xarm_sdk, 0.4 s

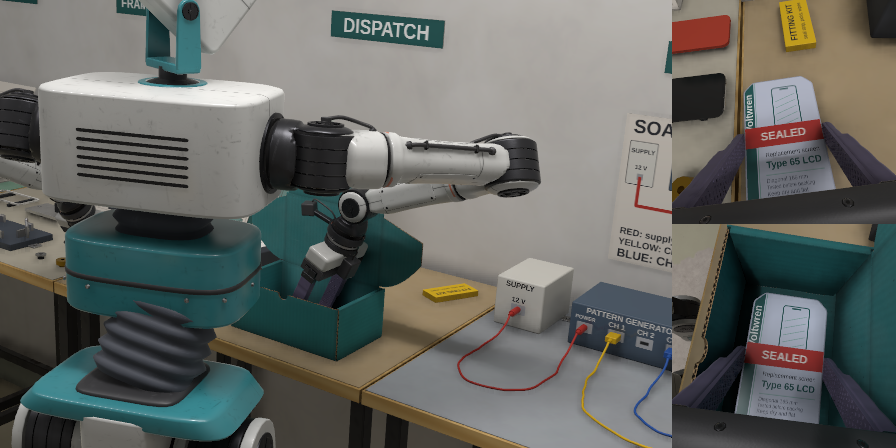R 371 -137 835, 15 38 -91, 93 -36 0, 99. L 533 339 818, 55 -18 -82, -31 -95 0, 99. Base. Camera -1219 -579 1495, 93 23 -28, 25 -97 5
right.set_servo_cartesian([371.3, -137.0, 835.4, -180.0, -24.0, 69.0])
right.set_gripper_position(655)
left.set_servo_cartesian([532.7, 338.6, 817.7, 179.9, -35.2, -18.2])
left.set_gripper_position(655)
base.move(0.0, 0.0, 0.0)

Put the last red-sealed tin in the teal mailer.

right.set_servo_cartesian([371.2, -137.1, 835.8, -179.9, -24.0, 69.0])
right.set_gripper_position(755)
left.set_servo_cartesian([532.8, 338.6, 817.0, 180.1, -34.7, -18.4])
left.set_gripper_position(589)
base.move(-0.1, 0.0, 0.0)
